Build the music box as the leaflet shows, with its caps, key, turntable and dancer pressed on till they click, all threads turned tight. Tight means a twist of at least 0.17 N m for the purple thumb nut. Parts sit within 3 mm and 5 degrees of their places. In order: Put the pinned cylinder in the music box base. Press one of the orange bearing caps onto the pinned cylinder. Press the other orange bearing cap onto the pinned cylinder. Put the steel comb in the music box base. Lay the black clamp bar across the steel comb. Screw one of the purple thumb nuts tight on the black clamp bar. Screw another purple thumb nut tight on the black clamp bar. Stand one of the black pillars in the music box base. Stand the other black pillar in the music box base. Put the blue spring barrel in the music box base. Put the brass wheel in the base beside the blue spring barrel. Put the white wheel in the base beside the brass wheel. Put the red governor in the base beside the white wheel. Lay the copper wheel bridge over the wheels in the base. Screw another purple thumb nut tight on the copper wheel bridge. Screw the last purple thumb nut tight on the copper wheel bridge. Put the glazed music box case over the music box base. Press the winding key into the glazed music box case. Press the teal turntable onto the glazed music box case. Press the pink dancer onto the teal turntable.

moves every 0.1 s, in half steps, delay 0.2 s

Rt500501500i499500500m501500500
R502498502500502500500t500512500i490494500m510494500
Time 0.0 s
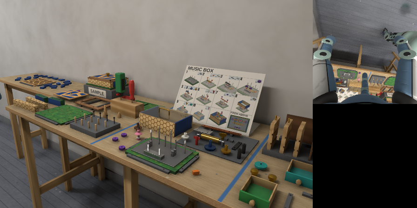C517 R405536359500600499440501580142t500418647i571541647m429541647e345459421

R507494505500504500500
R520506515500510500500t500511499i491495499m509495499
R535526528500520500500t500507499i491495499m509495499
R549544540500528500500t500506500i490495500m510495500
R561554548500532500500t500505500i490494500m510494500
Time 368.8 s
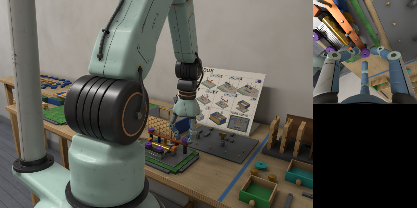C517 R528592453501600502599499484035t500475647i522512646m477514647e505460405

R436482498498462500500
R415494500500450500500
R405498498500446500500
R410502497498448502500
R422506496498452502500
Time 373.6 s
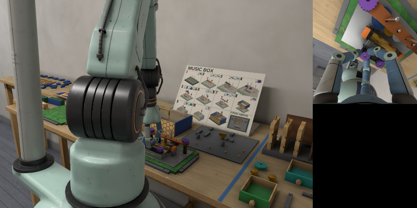C517 R495601452501600501585500447018t500484646i517505646m488512646e491461412

R502496498t501522487i467496480m524484482
Ri476484482m520505492
Ri479482484m521505492
Rt500518490
R502500484i478486484m521505491
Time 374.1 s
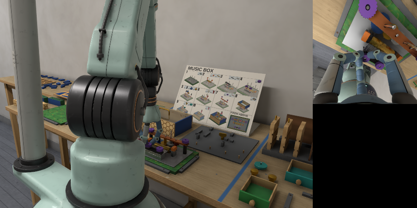C517 R495601454501600502584500446011t500489644i509509644m490489638e490461412

Rt500518489i478492485m522504490
Rt500510495i488496493m511500495
Rt500500499i500501500m501500500
Rt500498499i502501500m498501500
Rt500497499i503503500m497503500
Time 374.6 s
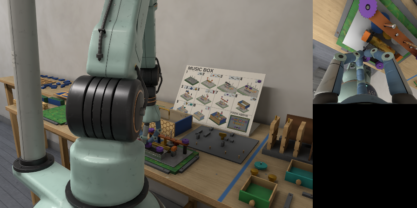C517 R494601454501600502584500446009t500488645i510500643m490489639e490461412

Rt500494499i506507501m491508503
Rt500492501i509510503m491514506
Rt500491501i508514503m489516507
Rt500495501i506512503m492521507
R500492500i501505502m496516504
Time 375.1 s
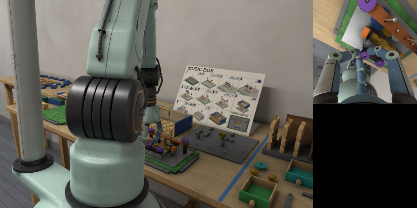C517 R495601452501600501584500446025t500478645i520507645m481497642e490461412

R500476500t500501501i499500501m500508502
R501456504m502501500
R503440512500496500500
R508438535500484500500
R513454562498464500500
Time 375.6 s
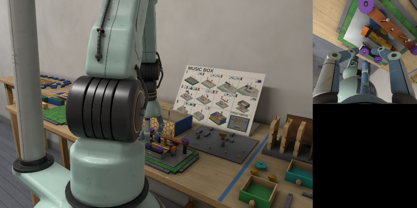C517 R495594452501600501584500446035t500475647i522513647m478513647e490458408

R518470583498450500500
R522478597500444500500
R524480602500442500500
R524480602500442500500
R522480597500444500500
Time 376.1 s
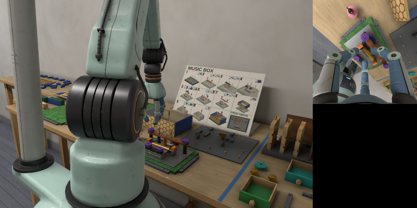C517 R499584472501600501599499483034t500475647i522513647m478513647e490459409

R522480599500444500500
R522478599502442500500
R524478602502442500500
R524480598502444500500
R522482597500446500500
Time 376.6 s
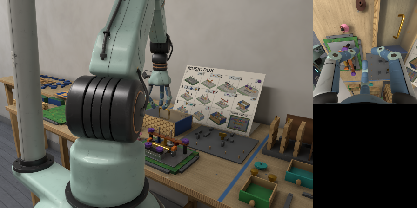C517 R505578499500600500593499536034t500475647i522513647m478513647e493470423

R520486587502452500500
R516492570502458500500
R510502548502468498500
R506514531502482498500
R504522519502492500500
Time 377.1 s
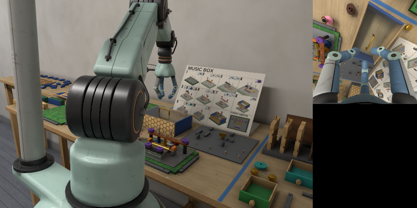C517 R511574521500600500569500573034t500475647i522513647m478513647e496489437

R503524508
R501518504
R500510500
hold
hold
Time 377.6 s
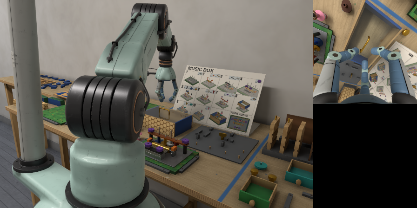C517 R511579525500600501564499577034t500475647i522513647m478513647e496496441

hold
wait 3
R500502502
hold
hold
hold
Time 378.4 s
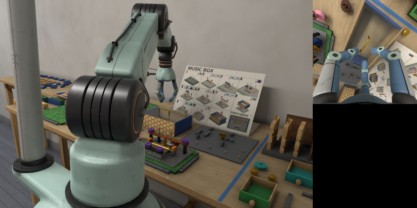C517 R511580525500600501564499577034t500475647i522513647m478513647e496496441

R500512500
R500528500
R502544502498500498500
R502550502
R500548502
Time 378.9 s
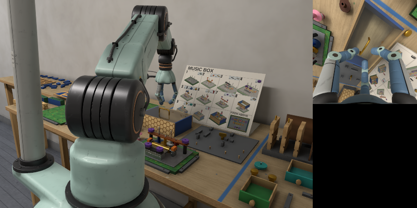C517 R511583525500600501564499577034t500475647i522513647m478513647e496497441

R500536500
R500526500
R500518500
R500510500
hold
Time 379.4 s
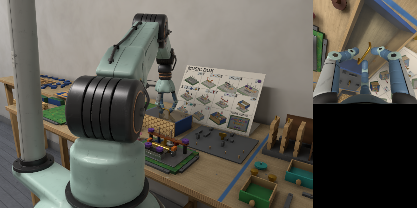C517 R511594525501600500564499577034t500475647i522513647m478513647e496503444

hold
Rt500506500i496497500m505497500
hold
Rt500506500i495497500
Rt500506500i495497500m505497500
Rt500506500i495497500m505497500
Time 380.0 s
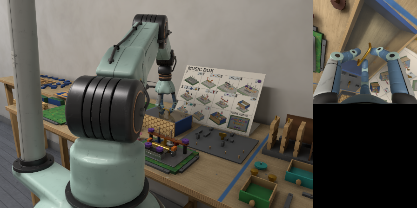C517 R511594525501600500564499577024t500481647i518510647m482510647e496503444

Rt500506500i495497500m505497500
Rt500506500i495497500m505497500
Rt500506500i495497500m505497500
Rt500506500i495497500m505497500
Rt500506500i495497500m505497500
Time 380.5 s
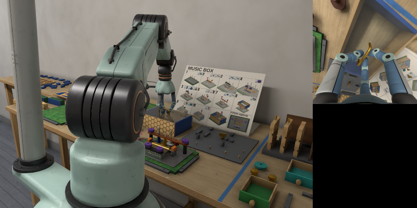C517 R511594525501600500564499577009t500489647i512507647m488507647e496503444

Ri495497499m505497499
Rt500502499i498499499m502499499
R502498502t500505497i495497497m505497497
R503494504
R505490507t500510495i489494494m511493494
R507486507t500506497i494497497m506496497
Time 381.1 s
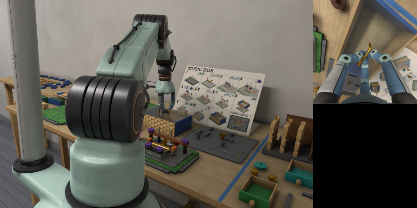C517 R511594525501600500564499577000t500493648i508505647m493505647e496503444

R507484509t500510495i490494494m510493494
R507478509t500519489i479487484m522487484
R507470509t500527481i469481472m531481472
R507462505t500527481m531481471
R506458501
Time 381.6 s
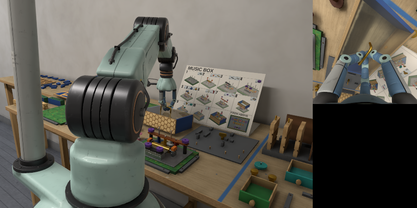C517 R513591527501600500564499577000t500495647i506504647m494504647e497505444

R501456490
R499456478
R497456461m530482472
R496458447500498500500
R494462431
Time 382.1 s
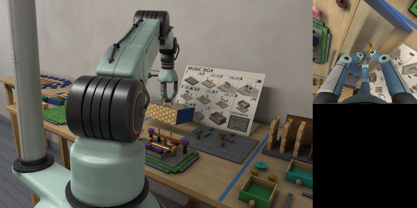C517 R514580526501600501564499577000t500496646i506504646m495504646e497499442

R494468421500498500500
R493472412500498502500
R491476406498498502500
R492476402498498500500
R492476402498496500500
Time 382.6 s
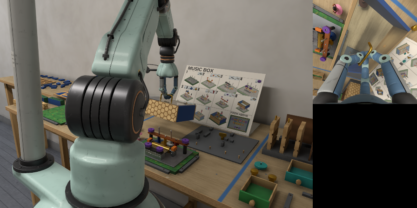C517 R513571507501600502563498578000t500496646i506504646m495504646e496476427

R492476402
R491478406
R490482414498498502500
R492486420
R494492431500498500500
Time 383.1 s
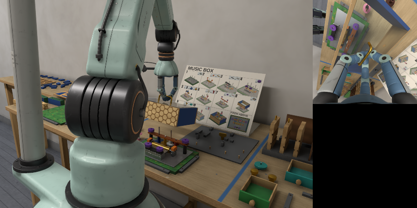C517 R510565479501600501561498579000t500496646i506504646m495504646e493456404

R495500441
R496508453
R496514465
R499518478
R500518484
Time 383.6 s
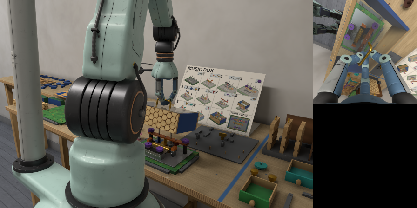C517 R509565463501600502560498580000t500496646i506504646m495504646e492451394

R499516490
R499514494
R498508498
R500504500
hold
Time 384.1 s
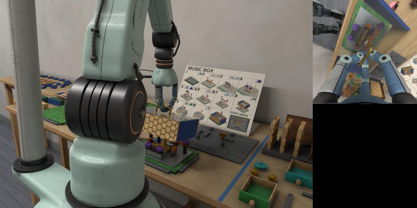C517 R508570459501600501560498580000t500496646i506504646m495504646e492451394

hold
hold
R500512500
R500528498
R500540498
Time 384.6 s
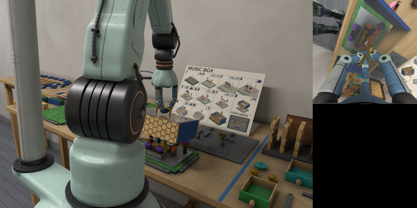C517 R508571459501600501560499580000t500496646i506504646m495504646e492451395

R498544498
R498542498
R498532498500498500500
R498524498
R499518496
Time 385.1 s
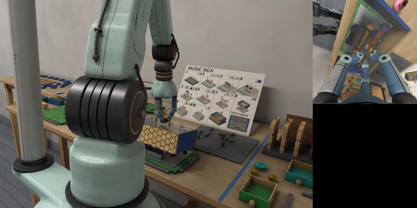C517 R508581459501600501560499580000t500496646i506504646m495504646e494455401

R497514494
R495510493
R493506491
R491504489
R491502489
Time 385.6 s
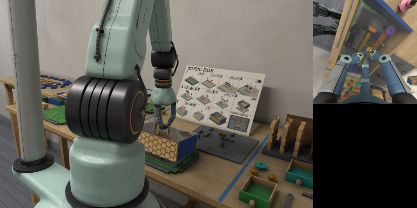C517 R508587458501600501559499581000t500496646i506504646m495504646e494456404

R491502489
R493504491
R497510496
R498512498
R500512500
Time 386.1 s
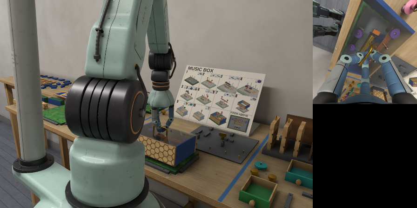C517 R506588455501600501559499581000t500496646i506504646m495504646e494456403

R502510502
R504508502
R502504502
hold
hold
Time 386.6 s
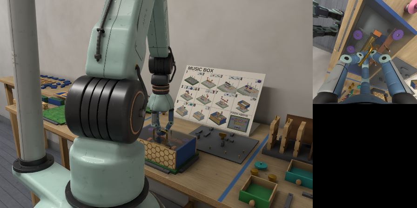C517 R506591455501600501559499581000t500496646i506504646m495504646e494457406

hold
R500502500t500522484i473484476m526483476
Rt500507493i488492489m512492489
Rt500489499i506503498m493502498
Rt500483501i513507501m486507501
Rt500485501m487507502
hold
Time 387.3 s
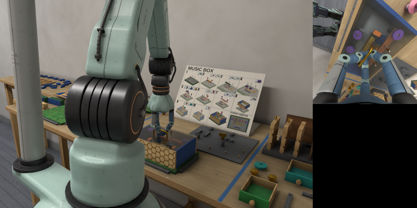C517 R506592455501600501559499581000t500493645i507504645m494504645e494458406

Rt500497500
hold
R500490500
R500472500
R504456502
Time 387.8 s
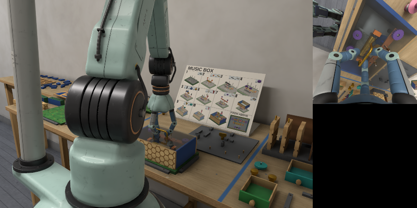C517 R506592455501600501559499581027t500478646i518511647m481511647e494458406

R513446506
R534456516500498500500
R561482532500494500500
R579504542498494500500
R593514550498494500500
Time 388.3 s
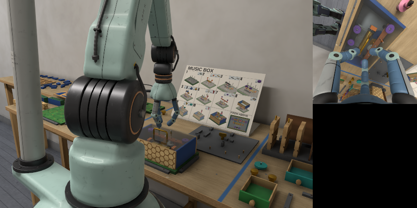C517 R509581457501600501559498581027t500478647i518511647m481511647e494454400

R597516550500492500500
R599518548502492500500
R599518548502492498500
R597516550500492498500
R595516550500492498500
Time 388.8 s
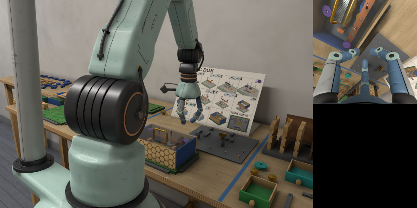C517 R533584469500600501553500585027t500478647i519511647m481511647e506463410

R597518550500492498500
R597518548502492498500
R591516547502492498500
R578514540
R557512529500496498500
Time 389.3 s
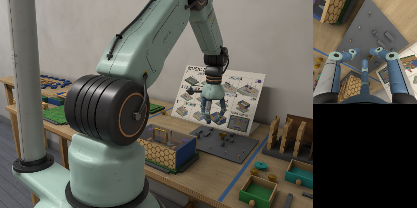C517 R560588483500600500547500588027t500478647i519511647m481511647e520479420

R536512519
R519514510
R507512505
hold
hold
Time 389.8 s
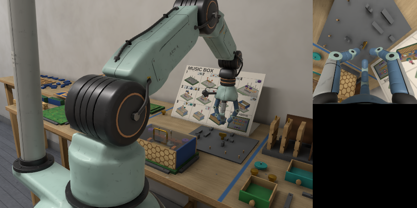C517 R573592490501600500544499590027t500478647i519511647m481511647e528492425

R500500500
hold
hold
R500512500
R500528500500498500500
R500544500
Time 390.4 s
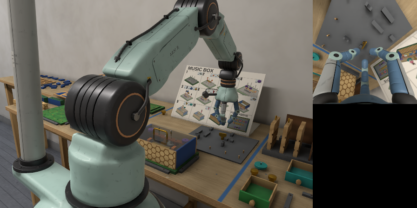C517 R574593490501600501544499590027t500478647i519511647m481511647e528493425

R500550500
R500544500
R500534500
R500524500502500500500
R500520500
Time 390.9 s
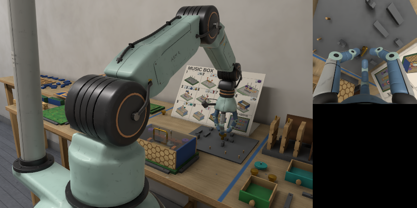C517 R574604490501600501543499590027t500478647i519511647m481511647e529498428

hold
hold
R500500500
hold
Rt500505500i495497500m505497500
hold
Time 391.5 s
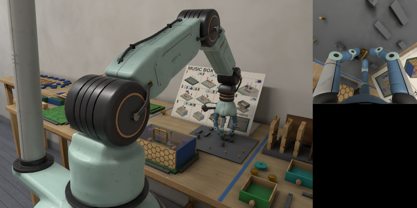C517 R574607490501600501543498590027t500478647i519511647m481511647e530500428

Rt500505500m505497500
Rt500505500i495497500m505497500
Rt500505500i495497500m505497500
Rt500505500i495497500m505497500
Rt500505500i495497499m505497499
